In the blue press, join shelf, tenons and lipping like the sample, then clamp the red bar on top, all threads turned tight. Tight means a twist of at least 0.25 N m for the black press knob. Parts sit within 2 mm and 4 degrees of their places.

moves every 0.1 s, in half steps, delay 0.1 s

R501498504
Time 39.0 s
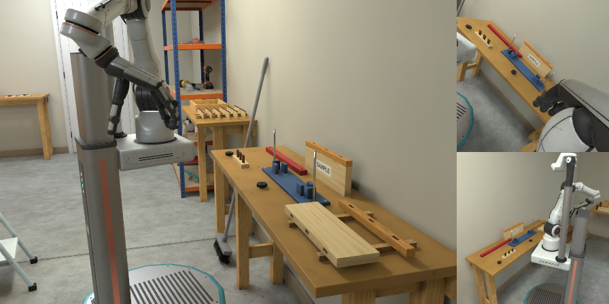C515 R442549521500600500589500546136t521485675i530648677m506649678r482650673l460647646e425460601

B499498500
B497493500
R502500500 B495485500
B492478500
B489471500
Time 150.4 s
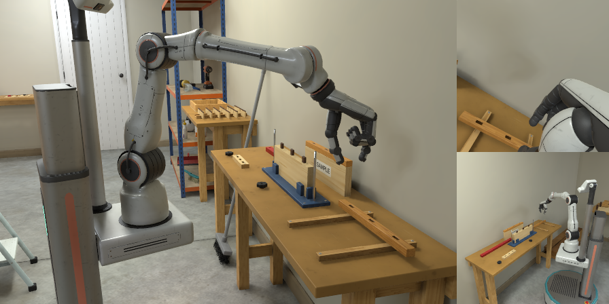C515 R584571509507600500599493512024t521535677i522599678m509562605r486557594l470556584e453500541

Rt500496501i500505501m500500504
Rt500483503i500519503m499504526r500496511l500500502
Rt501469502i501535501m497531557r498507546l502496527
Rt500457498i508541497m495561563r496555575l497523562
Rt500466496i508526497m498574544r494582565l490573563
Rt500480496i506515497m500555516r495577530l486589533
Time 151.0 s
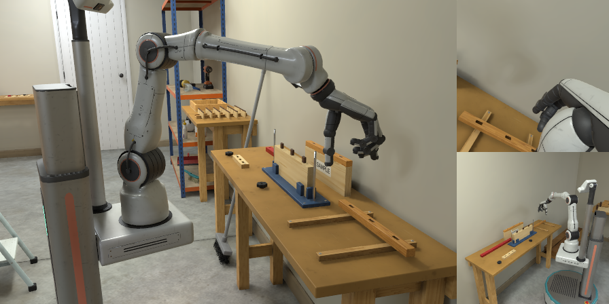C515 R584571509507600500599493512104t521497678i526640679m505605671r481583661l470562634e453500541

Rm501530502r502538505l493559502
Rm501513499r502520497l500525491
Rt500499500l502510495
Rt500507502i500498501m500498500r501503498l501496502
R508502501500498500500t500513502i500492501m500491500r500493499l500489505
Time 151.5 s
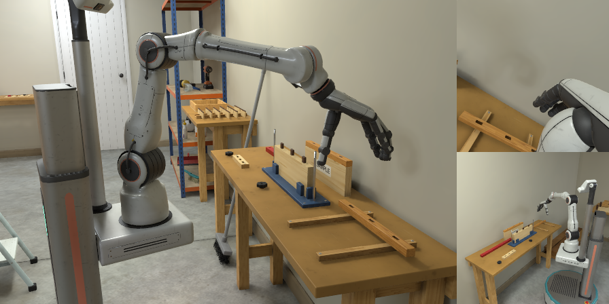C515 R584571509507600500599493512136t521484675i530648677m506649678r482648673l461642649e453500541

R518510502500496502500t500513501i500488501m500489500r500488500l500490504
R531540502501492504500t500510500i500488500m500489500r500488500l500492503
R538572501501488504500i500490500m500488500r500487500l500490501
R538590501501484504500i500489500m500488500r500488500l500486501
R538590501501484504500t500501498i500489500m500488500r500488500l500487500
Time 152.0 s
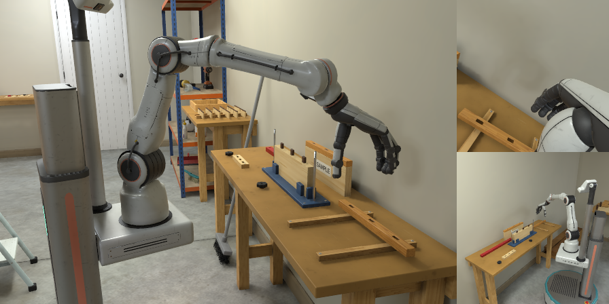C515 R592583510504600500598496520109t521501678i529631678m506631678r482630672l461623655e462503537

R535590501499486504500t500507500i500490500m500488500r500488500l500488500
R532590500498488502500t500511500i500489500m500488500r500488500l500494500
R520574501500490500500t500511500i501489500m500488500r500488500l500495500
R510556501500494500500t500510500i501489500m500488500r500488500l500496500
R502528500t500510500i500488500m500488500r500490500
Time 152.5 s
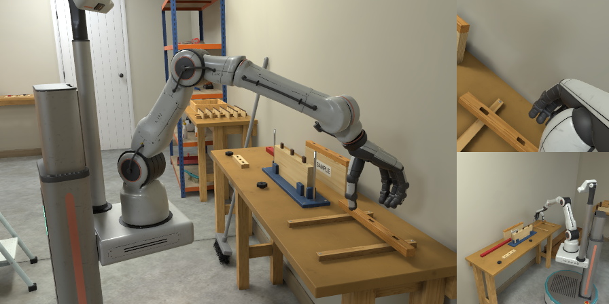C515 R600606510500600500595500532079t521512677i530613678m506612678r483611673l461609655e478511531

R498506500t500511500i500494500m500495500r500495500
Rt500511500i500494500m500496500r500497500
Rt500505500i500499500m500499500
R498498500t500506499i500494499m500496499
R498500500t500502500i500497500m500497500r500498500l500498500
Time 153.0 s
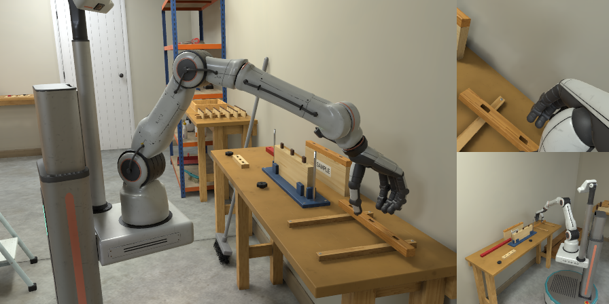C515 R600608510500600500595500532056t521526677i530603678m506603678r483603673l461606655e479512530

R500514498t500506500i500495500m500495500r500495500l500495500
R499528496i500496500m500496500l500495500
R499538496t500506500i500495500m500495500r500495500l500495500
R500536498500500498500t500505500i500495500m500495500r500495500l500495500
R498528500t500505500i500495500m500495500r500495500l500495500
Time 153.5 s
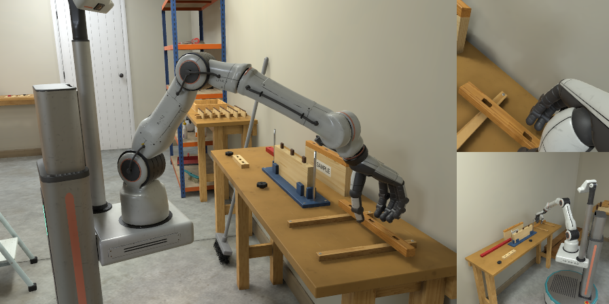C515 R601615509500600500595500532041t522533677i530595678m506596678r483597672l461600655e481514530

R496516501t500505500i500495500m500495500r500495500l500495500
R498504500t500506500i500495500m500495500r500495500l500495500
Rt500506500i500495500m500495500r500495500l500495500
Rt500506500i500494500m500495500r500495500l500495500
Rt500505500i500494500m500495500r500495500l500495500
